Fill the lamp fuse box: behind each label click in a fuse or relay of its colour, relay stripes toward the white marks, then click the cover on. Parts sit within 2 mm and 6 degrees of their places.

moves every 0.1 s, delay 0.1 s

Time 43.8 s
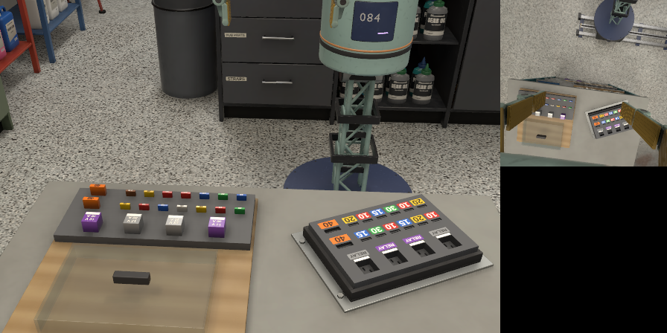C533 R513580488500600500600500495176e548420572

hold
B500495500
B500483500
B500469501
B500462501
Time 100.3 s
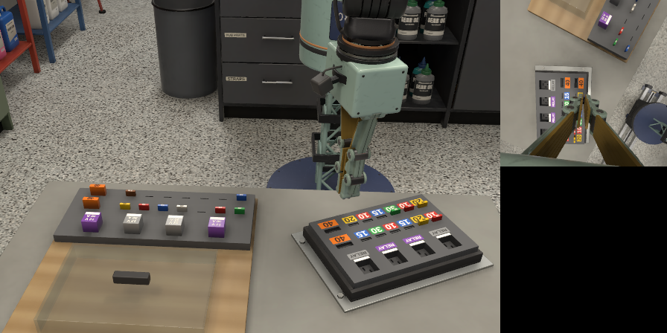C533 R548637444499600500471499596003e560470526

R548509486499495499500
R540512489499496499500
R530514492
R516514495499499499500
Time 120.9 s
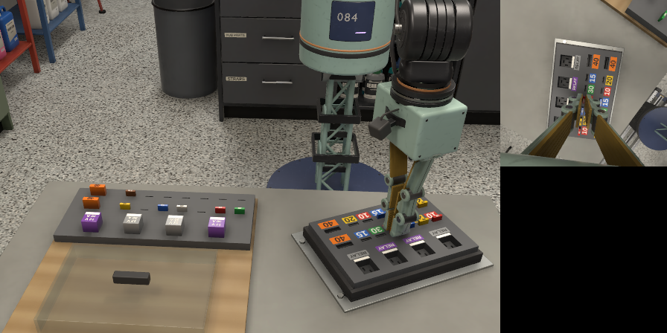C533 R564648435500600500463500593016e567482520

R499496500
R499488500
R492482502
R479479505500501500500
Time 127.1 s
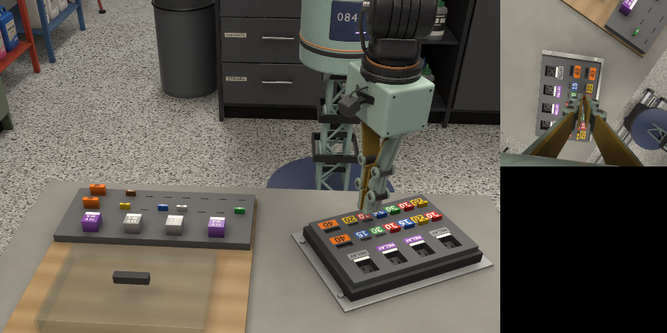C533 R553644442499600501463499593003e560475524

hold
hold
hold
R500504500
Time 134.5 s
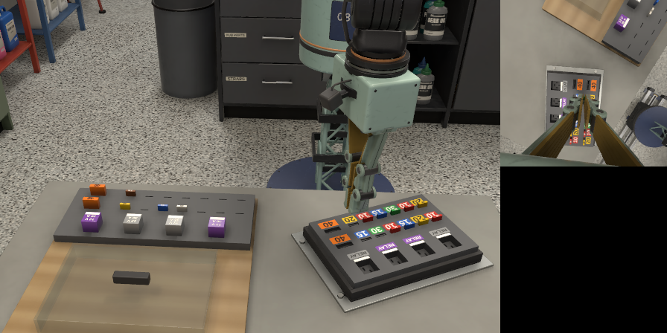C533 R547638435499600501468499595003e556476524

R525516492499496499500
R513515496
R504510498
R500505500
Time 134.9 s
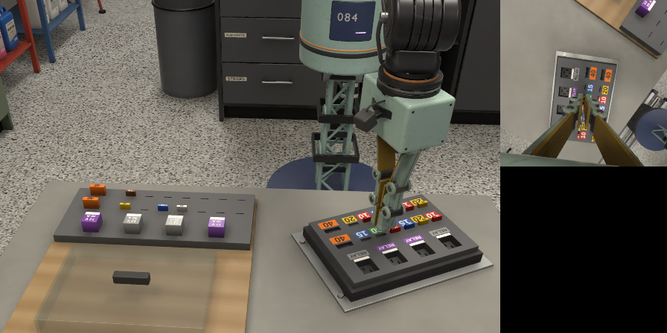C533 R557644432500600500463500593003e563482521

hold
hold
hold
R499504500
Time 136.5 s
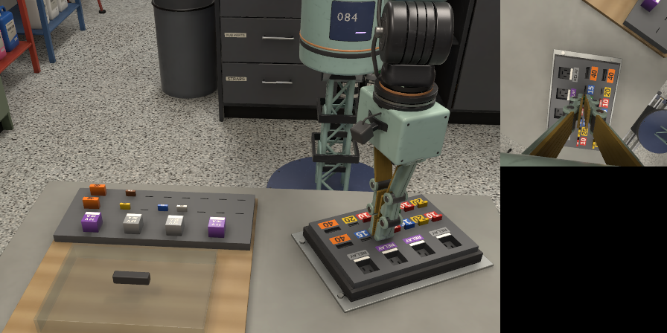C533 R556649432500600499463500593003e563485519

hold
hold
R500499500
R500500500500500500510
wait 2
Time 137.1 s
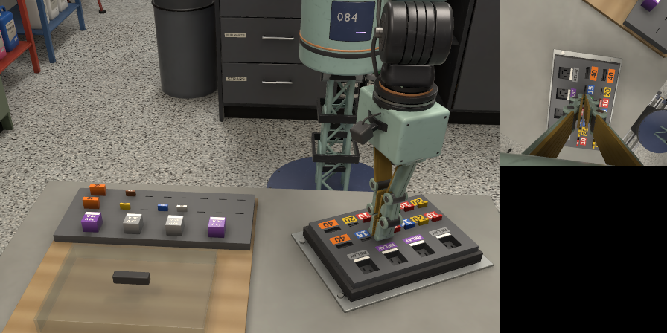C533 R556649432500600500463500593003e563485519

hold
R500499500
R500492500
R498483501
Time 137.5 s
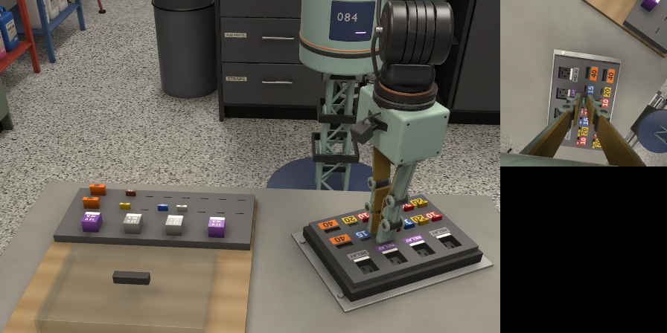C533 R556648432500600500463500593016e563484520

R484479503
R468481506501501500500
R456487509501502499500
R451490511501503499500
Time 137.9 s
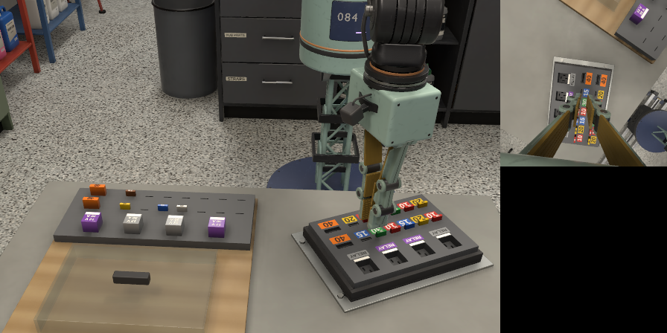C533 R550641433499600499464500593016e559479522

R449494511500505500500
R448496510500506501500
R448497511501506501500
R448497510501506501500
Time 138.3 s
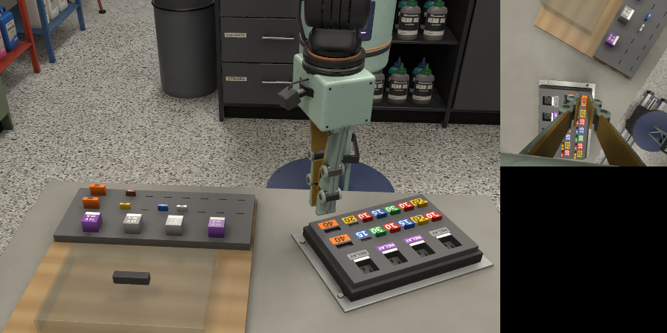C533 R528638438501600499470501595016e545476526

R448498510500507501500
R448499511500508501500
R448500511500508501500
R449501510500508501500
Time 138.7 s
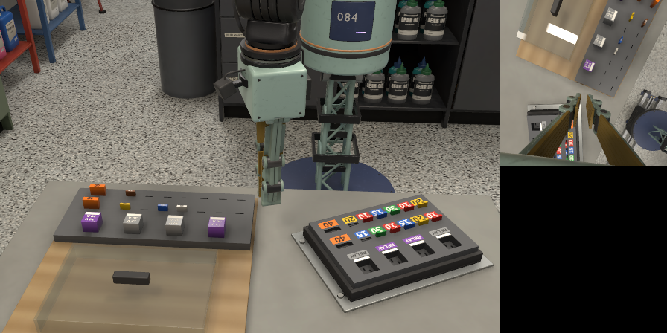C533 R502637443501600500482500598016e527477530

R448501511500507501500
R447502511500507501500
R448504511500507501500
R449503510500507501500
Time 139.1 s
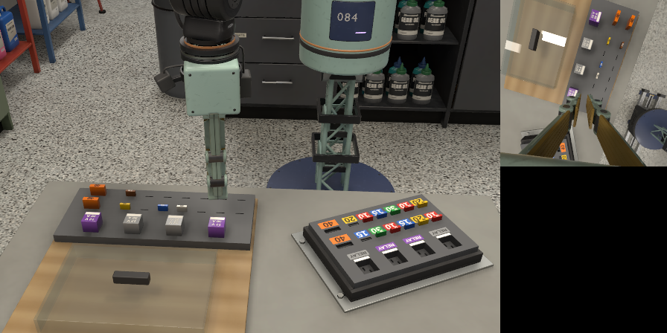C533 R482637447501600500491500600016e517479532

R449504510500507501500
R448506510500506501500
R450509510500505501500
R452510509500504501500
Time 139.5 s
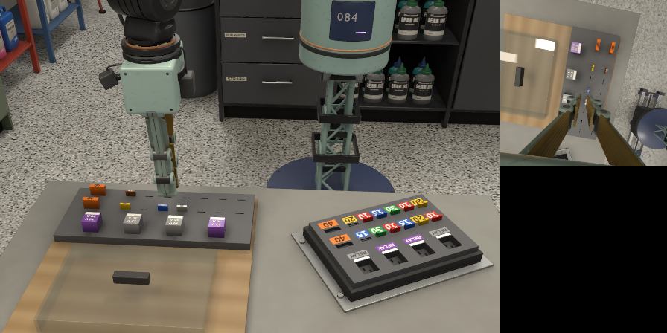C533 R457640451501600500502500600016e500488537

R461513508
R470514506499501502500
R484513504
R493509501
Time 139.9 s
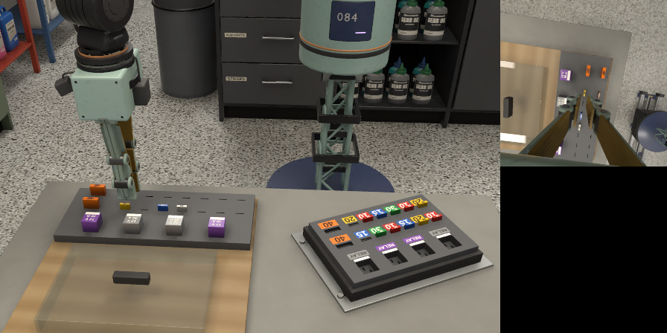C533 R443644454502600500506499600016e493495538

R499506500
hold
hold
hold
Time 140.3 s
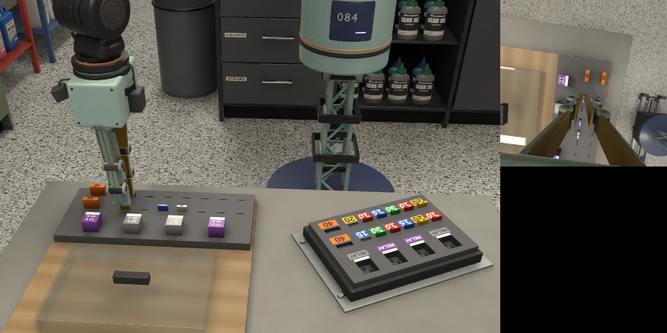C533 R441647455500600500506500600016e492497538

R501506500
R501511500
R500511500
R500506500
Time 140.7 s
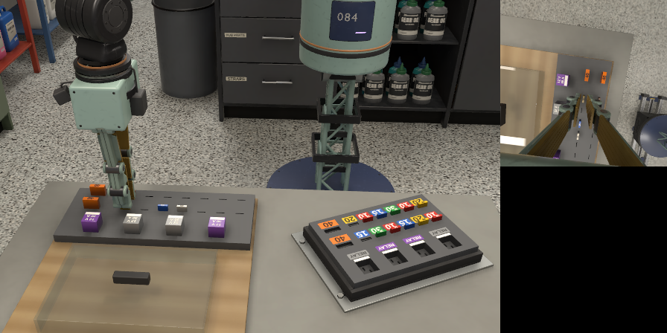C533 R441650455500600500506500600016e492499537

R500502500
R500501499500500500484
hold
hold
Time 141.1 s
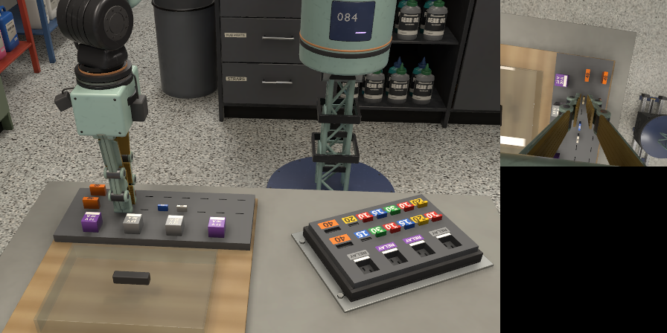C533 R441651454500600500506500600016e492499537

R500500501
hold
hold
hold
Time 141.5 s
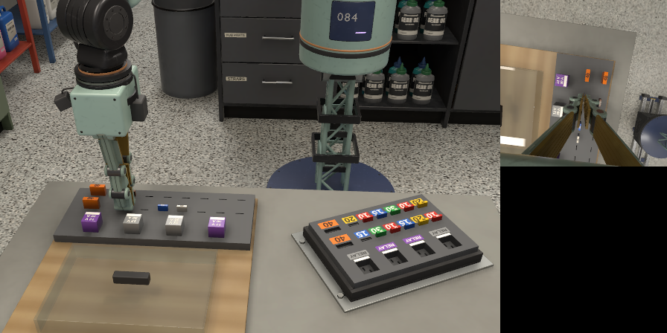C533 R441651454500600500506500600004e492499537

hold
R500490500
R502480500
R515475498
R531478495501499500500
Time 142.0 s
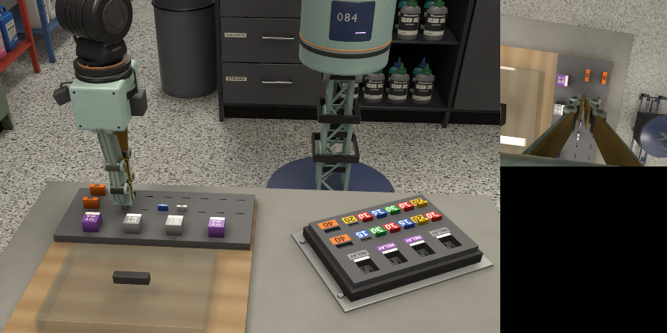C533 R442645454500600499506501600003e494493538

R543483493501497500500
R550487492501496500500
R552492492501495499500
R552493492501494499500
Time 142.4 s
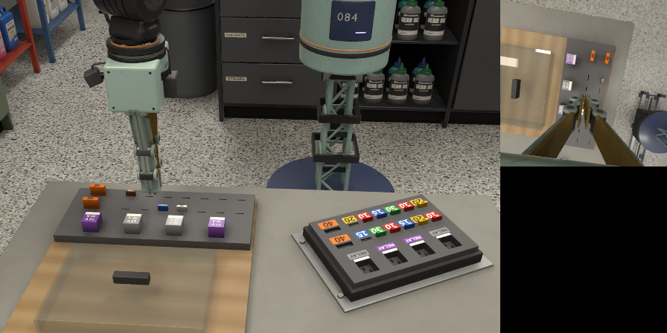C533 R458639452499600499502501600003e503484537

R552494493501493499500
R552496492501492499500
R552497491501492499500
R553498492501492498500
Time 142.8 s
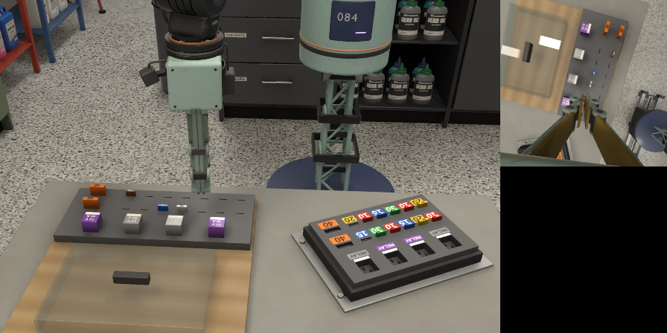C533 R484637448499600500490500600003e520476533

R553499492500491498500
R552499492500491499500
R552500492500492499500
R553502492500492499500
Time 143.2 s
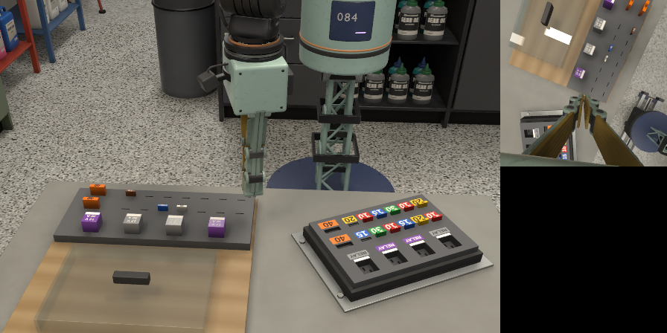C533 R504636446499600500479500598003e530473530

R553504492500493499500
R552504492500494499500
R550506492500494499500
R548509493500495499500
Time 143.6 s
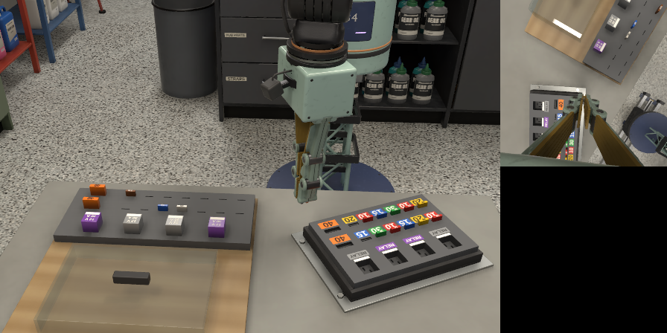C533 R527637442499600500468500595003e545472527

R540512494500497499500
R530513496500498499500
R517512497
R507510499
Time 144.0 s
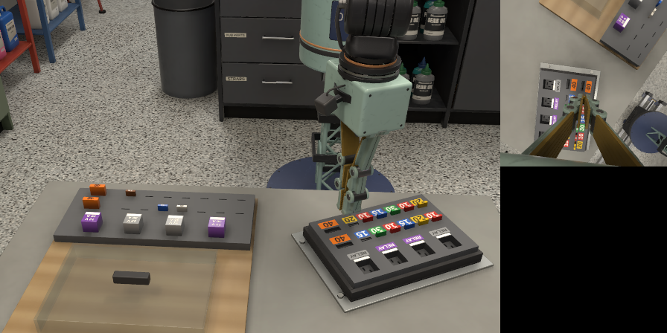C533 R545643440499600501463499593003e556477523

R501506500
hold
hold
hold
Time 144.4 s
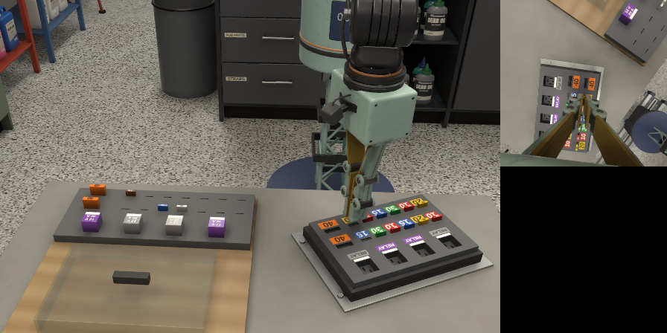C533 R546645440500600500463500593003e556477523

R500504500
R500507500
R500508500
R500506500
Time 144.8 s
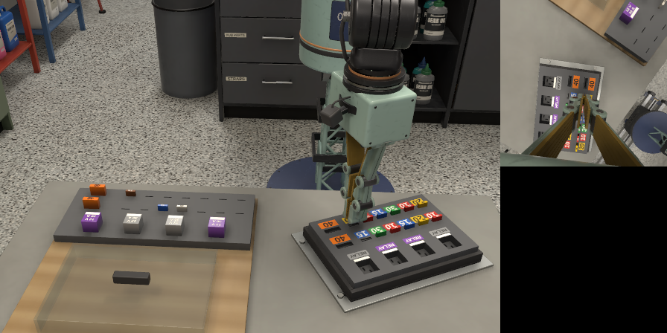C533 R546647440500600500463500593003e556479522

R500507500
R500511500
R500513500
R500515500
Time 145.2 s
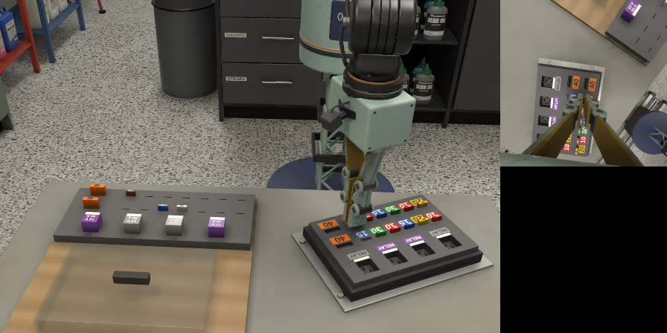C533 R546648440500600500463500593003e556480522

R500514500
R500513500
R500507500
R500501500
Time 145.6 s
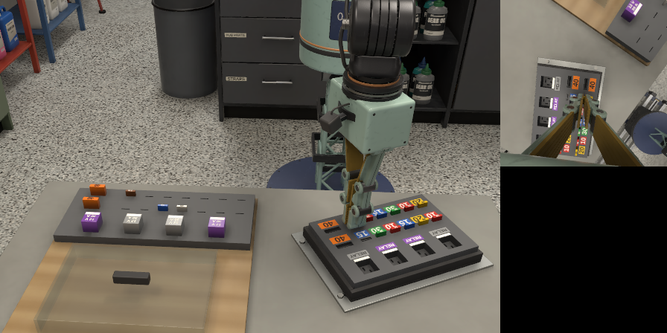C533 R546649440500600500463500593003e556481522

R500499500
hold
hold
R500499500500500500510
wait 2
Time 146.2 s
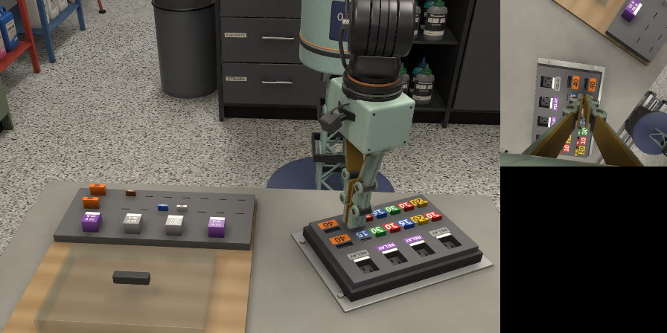C533 R546649440500600500463500593005e556480522

hold
hold
hold
R501496500
R501489500
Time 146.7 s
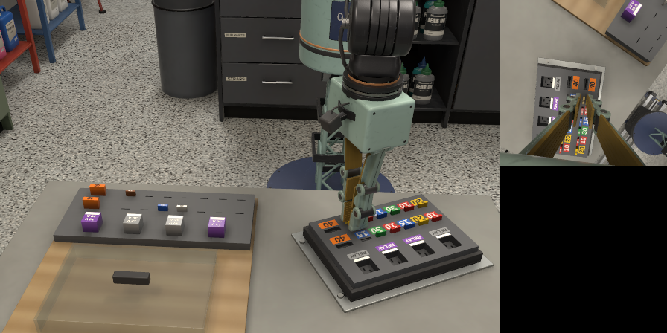C533 R546648440500600500463500593016e556480522

R491482502
R475479504500502500500
R459482507500504499500
R449487508500505499500
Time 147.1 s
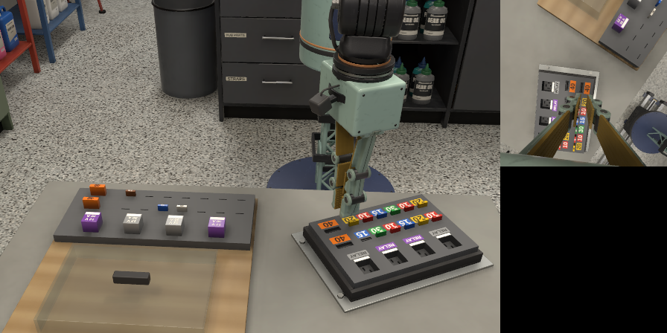C533 R536640441500600500466500594016e550473526

R445492509501506499500
R444495509501508500500
R445497510500510501500
R444498510500510501500
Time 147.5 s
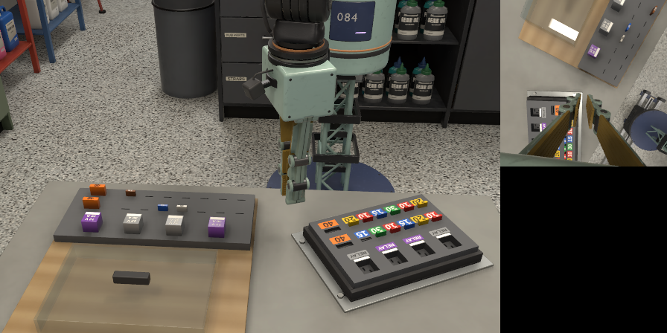C533 R515637444501600500475500597016e538473528

R444500509500510501500
R444502509500511501500
R445503510500511501500
R445504509500510501500
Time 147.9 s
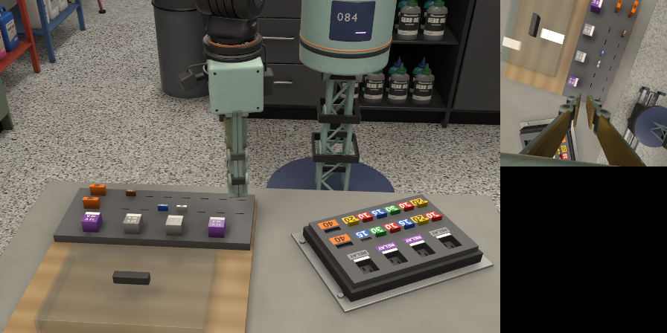C533 R491637448501600500491500600016e523475532

R445507509500508501500
R447510509500507501500
R453512508500506502500
R463515506500504502500
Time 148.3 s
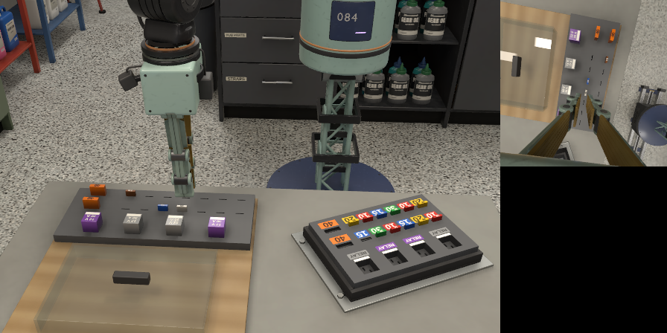C533 R468640452502600500503500600016e509482535

R477516504
R489514502
R497509500
hold
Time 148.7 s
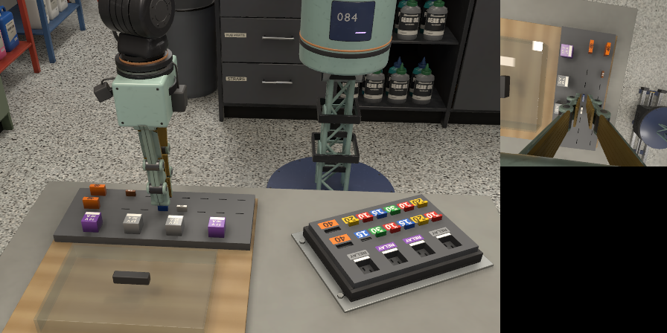C533 R459647453501600500505500600016e502489535

R501500500
hold
R500500500500501500500
hold
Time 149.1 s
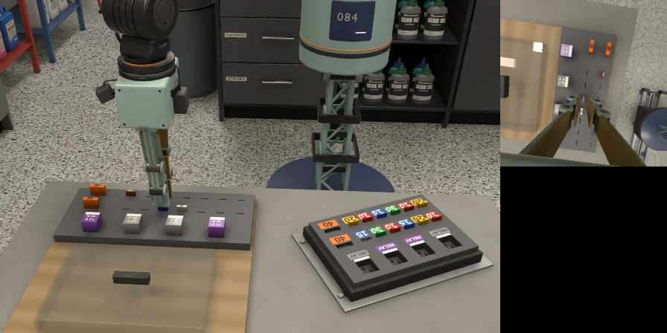C533 R459647453500600500505500600016e502489535

R500500500
R501503500
R500508500
R500511500
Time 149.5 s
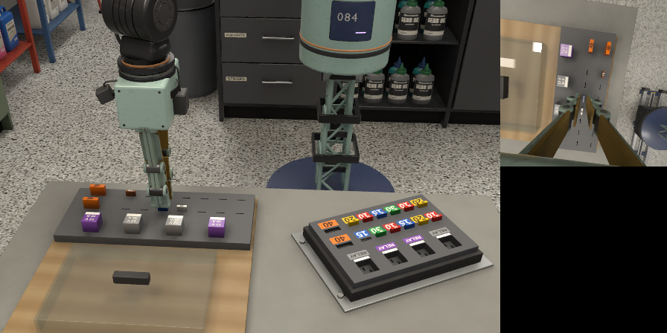C533 R459648453500600500506500600016e502489535

R500509500
R500505500
hold
R500501500
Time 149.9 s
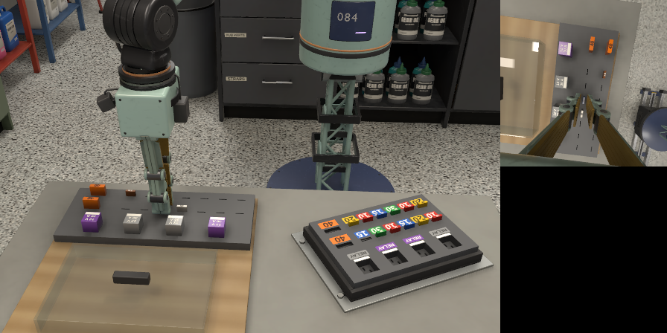C533 R459651453500600500506500600016e501492534

R500500500500500500484
hold
hold
hold
hold
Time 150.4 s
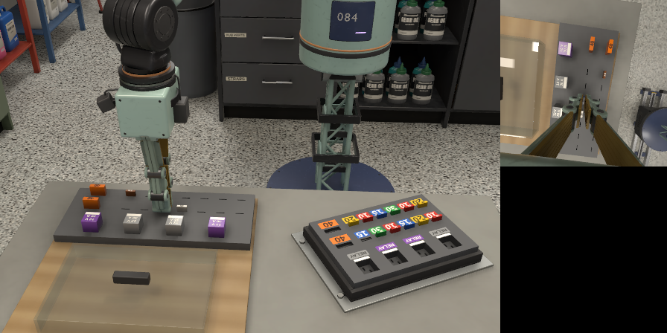C533 R459651453500600500506500600004e501492534

hold
hold
hold
R500490500
R503480500
